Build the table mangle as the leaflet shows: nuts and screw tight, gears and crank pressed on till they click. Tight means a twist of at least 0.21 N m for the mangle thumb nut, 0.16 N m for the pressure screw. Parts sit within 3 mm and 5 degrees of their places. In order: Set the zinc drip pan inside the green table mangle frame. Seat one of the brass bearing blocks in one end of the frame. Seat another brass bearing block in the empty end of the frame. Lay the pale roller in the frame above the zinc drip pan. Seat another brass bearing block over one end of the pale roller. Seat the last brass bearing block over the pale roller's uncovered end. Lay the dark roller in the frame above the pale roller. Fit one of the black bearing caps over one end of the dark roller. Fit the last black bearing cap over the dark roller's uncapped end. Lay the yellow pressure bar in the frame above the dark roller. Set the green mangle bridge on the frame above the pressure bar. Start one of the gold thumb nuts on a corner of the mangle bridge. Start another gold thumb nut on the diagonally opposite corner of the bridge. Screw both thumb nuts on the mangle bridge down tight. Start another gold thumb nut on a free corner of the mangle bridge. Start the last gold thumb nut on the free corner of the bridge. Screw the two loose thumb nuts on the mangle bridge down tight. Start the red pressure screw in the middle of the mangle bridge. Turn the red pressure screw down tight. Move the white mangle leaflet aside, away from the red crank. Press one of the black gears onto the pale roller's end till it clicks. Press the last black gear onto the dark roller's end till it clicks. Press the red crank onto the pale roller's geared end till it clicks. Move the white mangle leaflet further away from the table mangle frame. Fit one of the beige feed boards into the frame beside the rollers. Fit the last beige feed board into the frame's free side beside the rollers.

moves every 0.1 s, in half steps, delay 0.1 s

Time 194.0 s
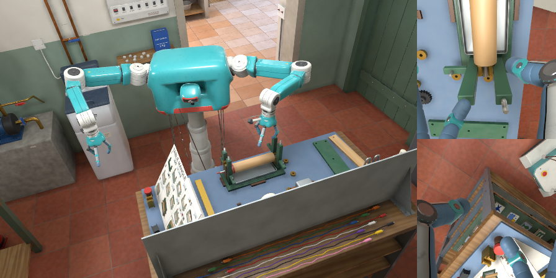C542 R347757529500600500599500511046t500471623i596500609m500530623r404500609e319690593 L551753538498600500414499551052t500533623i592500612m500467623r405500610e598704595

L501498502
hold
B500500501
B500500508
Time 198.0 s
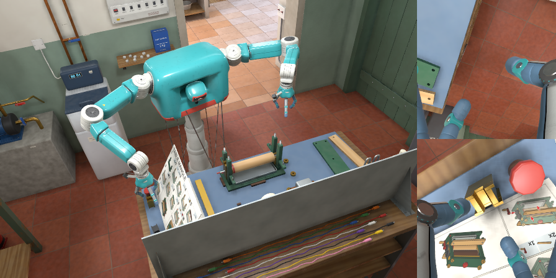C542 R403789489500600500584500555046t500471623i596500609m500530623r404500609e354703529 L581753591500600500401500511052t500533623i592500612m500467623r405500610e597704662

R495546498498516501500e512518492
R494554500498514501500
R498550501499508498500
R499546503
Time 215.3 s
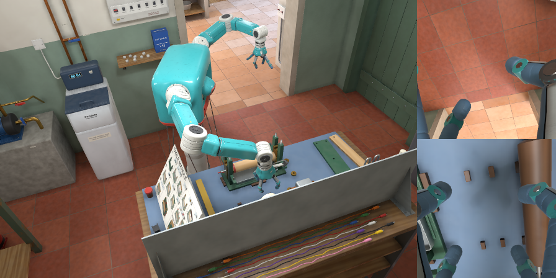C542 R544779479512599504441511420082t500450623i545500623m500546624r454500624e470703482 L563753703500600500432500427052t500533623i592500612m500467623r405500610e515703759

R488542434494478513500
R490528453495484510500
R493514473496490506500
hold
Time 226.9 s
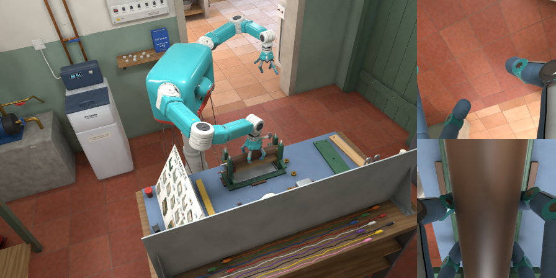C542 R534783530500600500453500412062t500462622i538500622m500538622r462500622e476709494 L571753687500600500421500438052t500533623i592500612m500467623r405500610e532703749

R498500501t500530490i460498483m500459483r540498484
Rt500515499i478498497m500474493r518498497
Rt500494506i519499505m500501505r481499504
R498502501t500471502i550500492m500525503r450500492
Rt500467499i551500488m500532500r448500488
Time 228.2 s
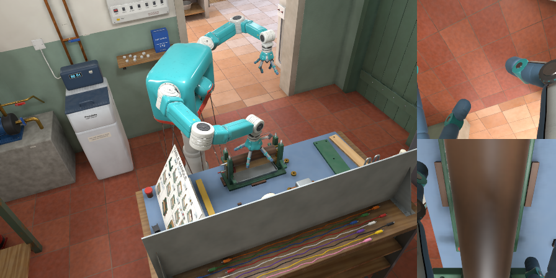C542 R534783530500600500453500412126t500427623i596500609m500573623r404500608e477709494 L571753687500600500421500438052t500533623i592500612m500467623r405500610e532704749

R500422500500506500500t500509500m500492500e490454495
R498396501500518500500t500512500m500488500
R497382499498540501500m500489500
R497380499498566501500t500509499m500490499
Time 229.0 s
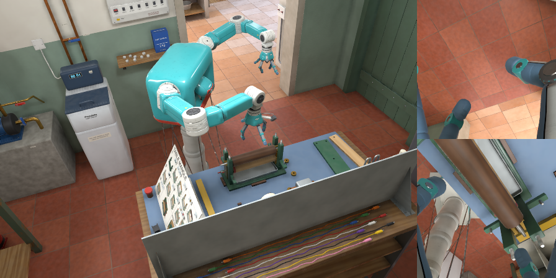C542 R534742529500600499407500464093t500445624i596500609m500552623r404500608e473689494 L571753687500600500421500438052t500533623i592500612m500467623r405500610e532703749

R484458465500590500500t500507500m500488500
R477484453498590501500t500508500m500488500
R471512440497588499500t500508500m500488500
R465536430497588499500t500508500m500489500
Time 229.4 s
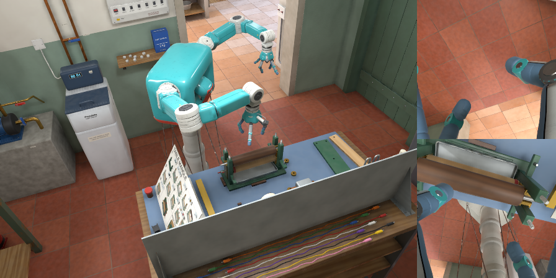C542 R530735521500600500404500529072t500453623i596500609m500538623r404500608e467684493 L571753687500600500421500438052t500533623i592500612m500467623r405500610e532703749

R460554423500590500500t500508500m500495500
R459562419500590500500t500512500m500496500
R460568415499588498500t500512500
R459570413497588499500t500509498m500485496r501500501
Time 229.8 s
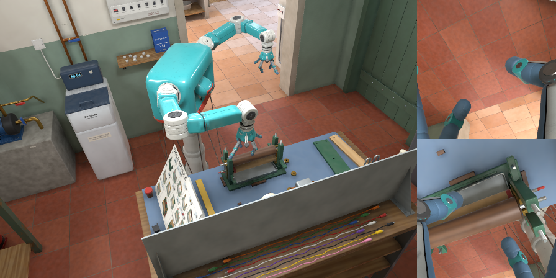C542 R522747504500600500443500582053t500464624i596500609m500530623r404500608e455687488 L571753687500600500421500438052t500533623i592500612m500467623r405500610e532703749

R456570411498586501500t500503500m500499500r500500499e456514490
R457570413500584500500t500501500e463514492
R459570413500580500500e468518492
R456572411500576500500t500501500e477520493
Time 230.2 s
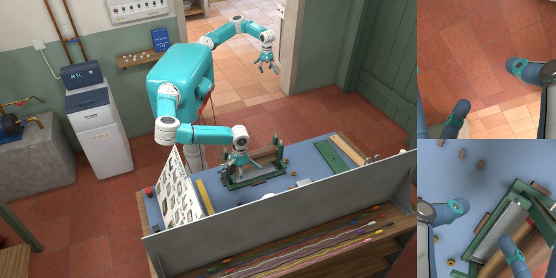C542 R513763485500600500504500600043t500470623i596500609m500527623r406500610e445691485 L571753687500600500421500438052t500533623i592500612m500467623r405500610e532704749

R456572410500574500500r498500498
R456572410498574501500r498500498
R459570413498570501500r498500498
R460570416500568500500r498500498
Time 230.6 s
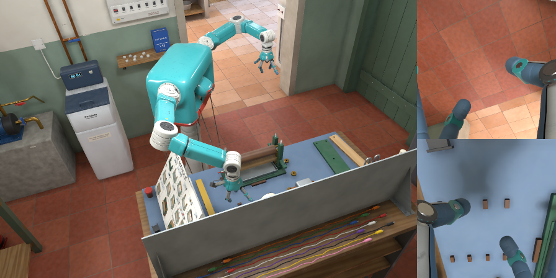C542 R503779465499600500556500583044t500471623i596500609m500529623r407500612e441696483 L571753687500600500421500438052t500533623i592500612m500467623r405500610e532704749

R464560426500560500500r498500498
R472546444500546500500r498500498
R484526465497528499500r498500498
R493508487r498500498
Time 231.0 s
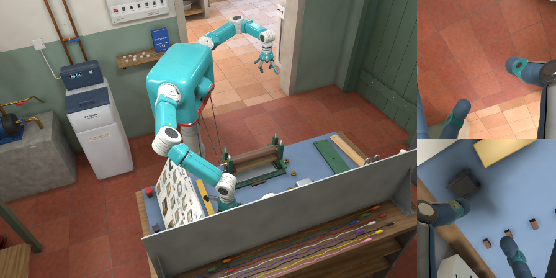C542 R496791450500600501584500554044t500471623i596500609m500529623r409500613e443703483 L571753687500600500421500438052t500533623i592500612m500467623r405500610e532704749

R497498497500502500500
R498496501
Rr496500497
R498500501
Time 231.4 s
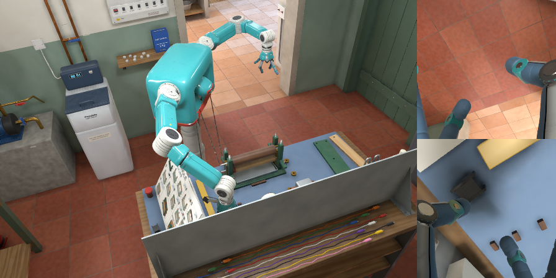C542 R496792449500600501585500552044t500471623i596500609m500529623r410500614e443704483 L571753687500600500421500438052t500533623i592500612m500467623r405500610e532704749

R497504499500502500500
R497508497r497500497
R494508496500504500500r497500497
R494508496r497500497
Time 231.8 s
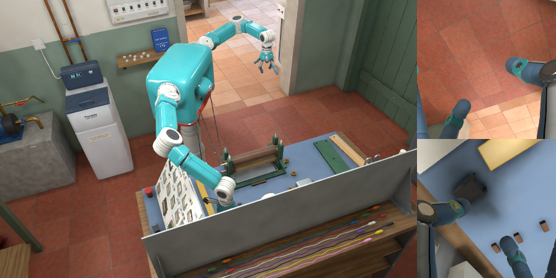C542 R495793449500600501586500551044t500471623i596500609m500529623r407500611e443705483 L571753687500600500421500438052t500533623i592500612m500467623r405500610e532704749

R495508498500504500500r498500498
R497508497
R497508497500504500500
R497506497r498500498
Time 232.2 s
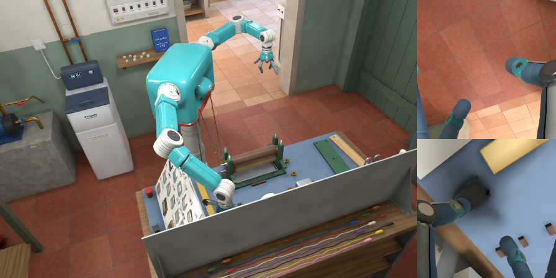C542 R495795448500600501587500549044t500471623i596500609m500529623r408500612e444706483 L571753687500600500421500438052t500533623i592500612m500467623r405500610e532704749

R494506496500504500500r498500498
R494508496r498500498
R494508496498504501500
R496508495
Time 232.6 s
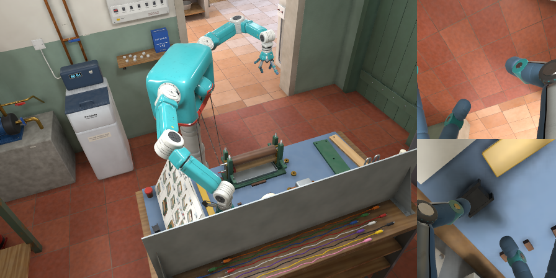C542 R494798447500600501589500546044t500471623i596500609m500529623r410500614e444707483 L571753687500600500421500438052t500533623i592500612m500467623r405500610e532704749

R497508497499504498500r496500497
R495508498
R495508498500502500500
R497508497500502500500r497500497
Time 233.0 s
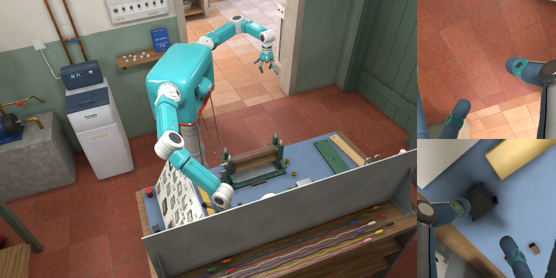C542 R493800446500600500590500544044t500471623i596500609m500529623r408500612e444708483 L571753687500600500421500438052t500533623i592500612m500467623r405500610e532704749

R497508497500504500500r497500497
R495508498500504500500r497500497
R495508498500504500500r498500498
R497508497
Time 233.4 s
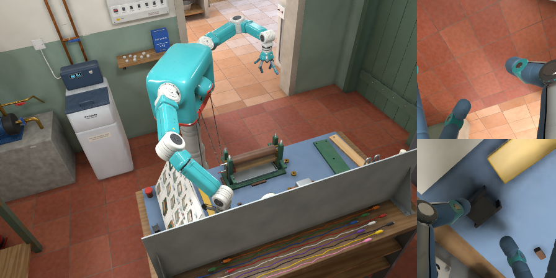C542 R492802445500600500591500542044t500471623i596500609m500529623r407500612e445710483 L571753687500600500421500438052t500533623i592500612m500467623r405500610e532704749

R497508497500502500500
R496508495500504500500r496500496
R495508498
R496508499500502500500
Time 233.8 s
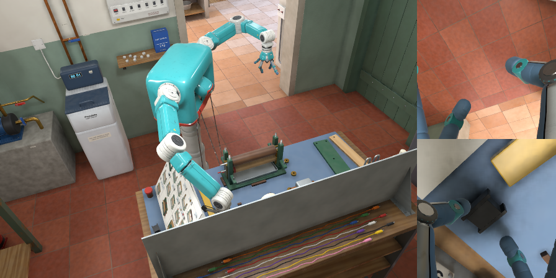C542 R492804444500600500592500540044t500471623i596500609m500529623r408500612e446712483 L571753687500600500421500438052t500533623i592500612m500467623r405500610e532704749

R497508499
R499508498
R500508500
R498510501
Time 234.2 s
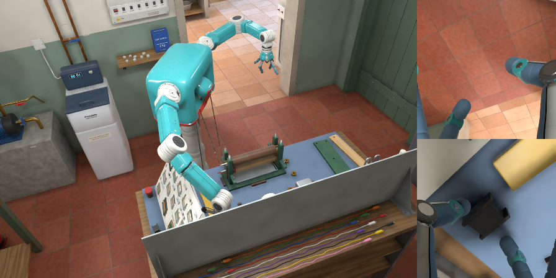C542 R492807444500600500592500539044t500471623i596500609m500529623r408500612e446714483 L571753687500600500421500438052t500533623i592500612m500467623r405500610e532704749

R498510501
R498510501
R498508501
hold
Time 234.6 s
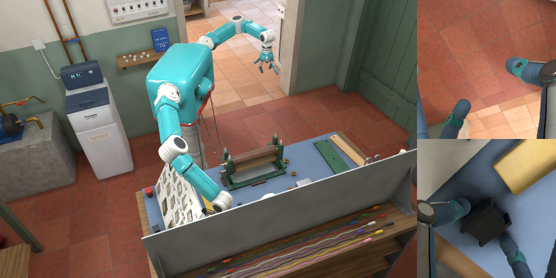C542 R491809444500600500592500539044t500471623i596500609m500529623r408500612e447715483 L571753687500600500421500438052t500533623i592500612m500467623r405500610e532704749

hold
R500498500
hold
Rt500503500m500496500
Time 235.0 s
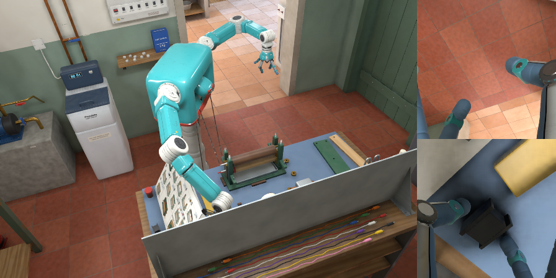C542 R492810444500600500592500539044t500471623i596500609m500529623r408500612e447716483 L571753687500600500421500438052t500533623i592500612m500467623r405500610e532704749

Rt500512500m500488500
Rt500512500m500488500
Rt500507499m500494498
Rt500512494i499500501m500481490r497500498
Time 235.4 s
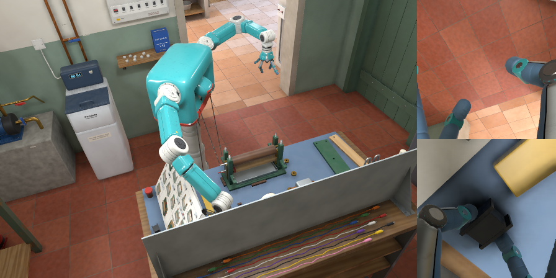C542 R491810444500600500592500539027t500480624i596500609m500520624r408500612e448716483 L571753687500600500421500438052t500533623i592500612m500467623r405500610e532704749

Rt500522486i497500503m500467477r499500500
Rt500530477i494500505m500459464r503500502
Rt500530477i493500505r505500504
R498496501t500530477i494500504m500459464r505500504
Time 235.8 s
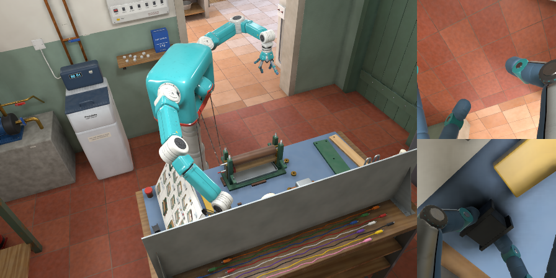C542 R491810444500600500592500539022t500482622i592500612m500518622r410500614e448716483 L571753687500600500421500438052t500533623i592500612m500467623r405500610e532704749

Rt500529478i495500504m500459463r503500502
Ri494500504
R500494500
R501472502r502500501
R503446503i494500504r503500502
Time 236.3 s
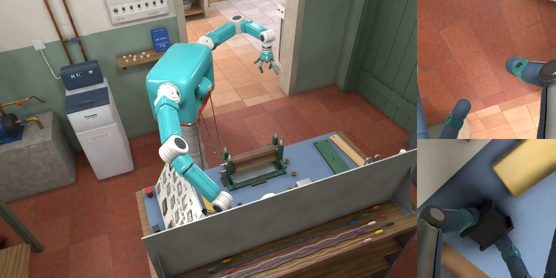C542 R491810444500600500592500539022t500483621i587500616m500518622r415500617e447716483 L571753687500600500421500438052t500533623i592500612m500467623r405500610e532704749

R512418517i494500503r504500502
R523400534500494500500
R532400556500480500500
R535410575500468500500i496500502r503500502
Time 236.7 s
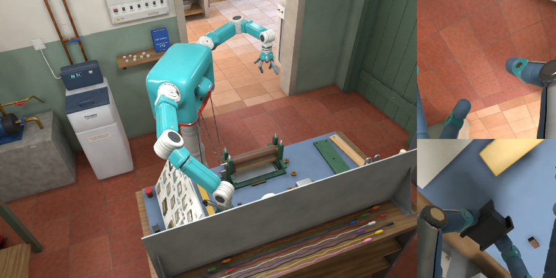C542 R495794448500600500591500541022t500483621i580500620m500518622r418500619e443705483 L571753687500600500421500438052t500533623i592500612m500467623r405500610e532704749

R536420585500458500500i496500502r504500502e487454505
R537424589500454500500e496460506
R538426591500452500500r501500500
R538426591500452500500r501500500
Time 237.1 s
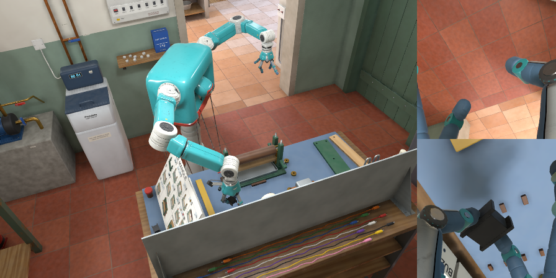C542 R503777465500600500576500565022t500483621i576500622m500518622r422500621e440695483 L571753687500600500421500438052t500533623i592500612m500467623r405500610e532704749

R538426591500450500500r502500501
R539428592500448500500
R543432593500444500500
R547436592502438499500
